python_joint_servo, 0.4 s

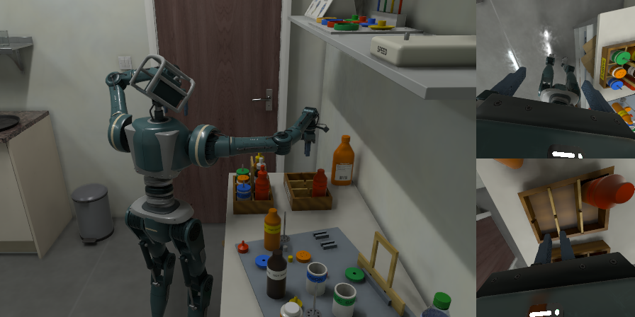R joints 88 64 -74 59 82 -101 59, 494 -548 228, 0 0 -100, -90 -43 0, 17. L joints 135 36 -96 108 131 -98 74, 334 114 416, 0 0 -100, 0 -100 0, 110. Torso joints 497. Base. Camera -1247 -933 982, 84 37 -41, 40 -92 -1
right.servo_j([1.529, 1.116, -1.295, 1.033, 1.432, -1.769, 1.024])
right.gripper.move(0.017)
left.servo_j([2.359, 0.622, -1.668, 1.888, 2.294, -1.716, 1.289])
left.gripper.move(0.110)
torso.move(0.497)
base.move(0.000, 0.000, 0.000)

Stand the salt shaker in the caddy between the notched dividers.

right.servo_j([1.528, 1.116, -1.295, 1.032, 1.432, -1.767, 1.023])
left.servo_j([2.359, 0.620, -1.668, 1.888, 2.294, -1.716, 1.291])
base.move(0.000, 0.000, -0.068)
